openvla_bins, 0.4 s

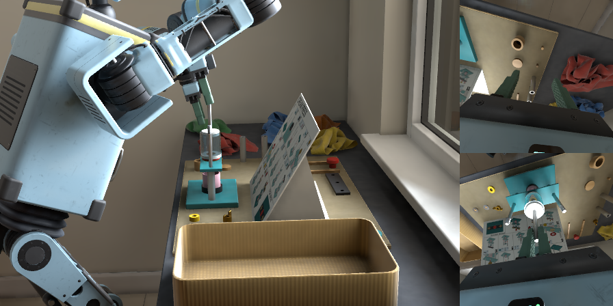R -56 -144 1802, 29 92 27, -2 -27 96, 9. L -92 -111 2137, 28 92 28, -3 -28 96, 67. Base. Camera 654, -3 -96 -28

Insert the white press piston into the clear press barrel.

129 162 137 128 128 128 0 128 128 128 128 128 128 154 128 128 128
